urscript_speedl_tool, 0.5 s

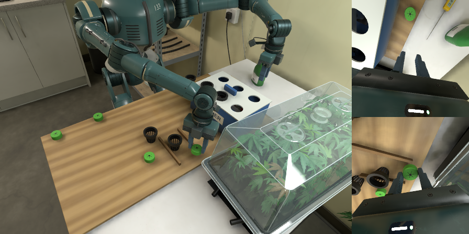R 82 617 499, -6 99 -12, 89 0 -45, 39. L 387 517 815, 0 100 2, 67 -2 75, 28. Base. Camera 681, 1 68 73, 100 -1 0

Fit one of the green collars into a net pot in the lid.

speedl(in_tool([0.136, 0.005, -0.177, 0.00, 0.00, 0.00]), a=5) # right
rq_move(170) # right
speedl(in_tool([0.000, 0.000, 0.000, 0.00, 0.00, 0.00]), a=5) # left
rq_move(191) # left
set_base([0.000, 0.000, 0.000])
